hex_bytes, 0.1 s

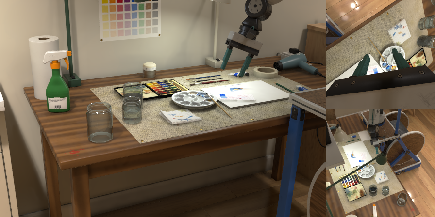R 250 424 1412, -35 92 -16, -93 -36 -10, 62. Camera 1332, 1 38 93, 100 -1 0

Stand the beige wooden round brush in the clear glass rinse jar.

7E77FA86D85975675E7CD
